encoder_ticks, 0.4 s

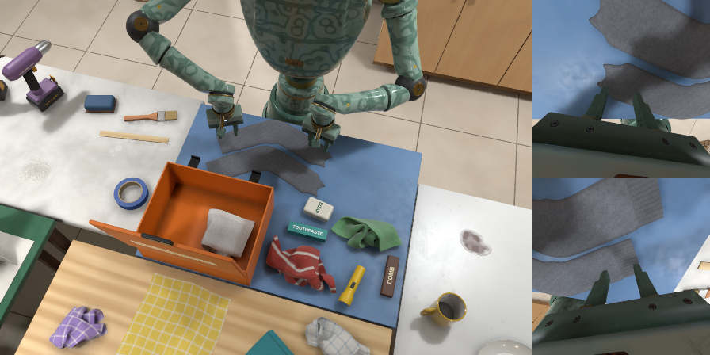R joints 77 39 -113 109 86 -76 75, 365 -175 57, -1 0 -100, 42 -91 0, 43. L joints 27 28 -54 112 80 -127 89, 338 131 59, 0 0 -100, -25 -97 0, 44. Torso joints 409. Base. Camera 1177 200 1368, -46 -14 -88, -25 97 -2
2926,2492,763,3287,3026,1187,2897,43,2356,2366,1438,3325,2962,606,3058,44,409,0,0,2048

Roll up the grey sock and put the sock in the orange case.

2879,2473,760,3242,2979,1222,2884,43,2323,2356,1431,3279,2874,688,2987,44,409,0,0,2048
